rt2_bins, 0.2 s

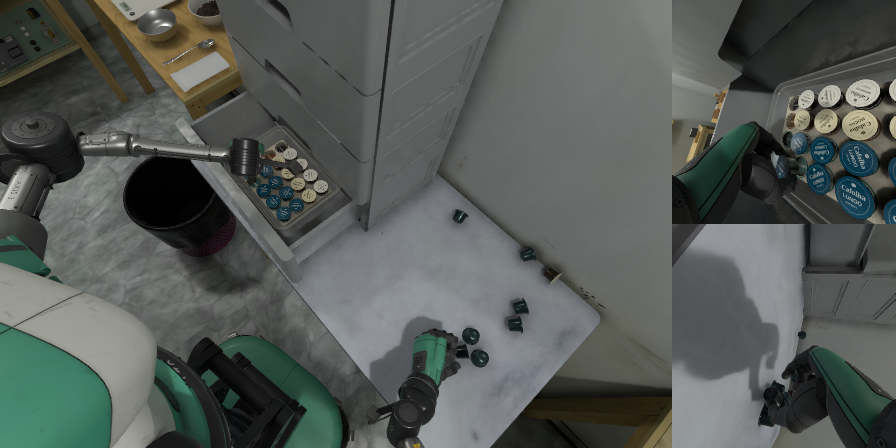R 441 -322 33, 57 -54 -62, 69 73 0, 26, tips 15 19 124, 15 76 125, 6 43 74, -10 40 65, -21 39 59. L 508 287 73, -23 20 -95, -81 -58 7, 13, tips 15 -27 124, 15 -66 125, 7 -45 63, -10 -43 56, -22 -42 51. Base. Camera 235 -205 850, 33 28 -90, 60 -80 -3

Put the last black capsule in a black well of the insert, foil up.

0 134 120 121 128 128 119 186 128 128 128 128 128 128 128 128 128 128 128 128 128 128 128 129 128 125 129 125 129 254 128 128 128 128 128 128 128 128 128 128 128 128 128 128 128 128 128 128
